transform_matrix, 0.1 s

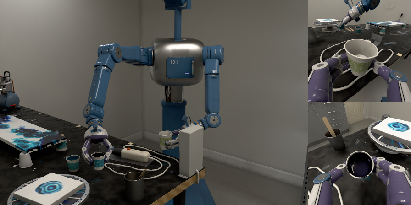R 768 -407 92, 80 15 -58, 18 -98 1, 40, tips 0 -28 145, 12 28 146, -12 28 146. L 575 -120 77, 17 -92 -34, -98 -18 0, 45, tips 0 31 146, 12 -32 146, -12 -30 147. Camera 1845 -261 586, -97 6 -25, 7 100 -1
right matrix: 0.569 0.182 0.802 0.768 0.111 -0.983 0.145 -0.407 0.815 0.006 -0.580 0.092; gripper: 0.040; thumb: 0.000 -0.028 0.145; index: 0.012 0.028 0.146; middle: -0.012 0.028 0.146
left matrix: 0.065 -0.984 0.167 0.575 -0.337 -0.179 -0.924 -0.120 0.939 0.003 -0.343 0.077; gripper: 0.045; thumb: 0.000 0.031 0.146; index: 0.012 -0.032 0.146; middle: -0.012 -0.030 0.147

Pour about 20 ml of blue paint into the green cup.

right matrix: 0.539 0.358 0.762 0.745 0.214 -0.934 0.287 -0.372 0.814 0.009 -0.580 0.115; gripper: 0.025; thumb: 0.000 -0.023 0.144; index: 0.012 0.026 0.146; middle: -0.012 0.025 0.145
left matrix: 0.065 -0.984 0.168 0.575 -0.337 -0.180 -0.924 -0.120 0.939 0.003 -0.343 0.077; gripper: 0.030; thumb: 0.000 0.026 0.145; index: 0.012 -0.028 0.146; middle: -0.012 -0.026 0.146
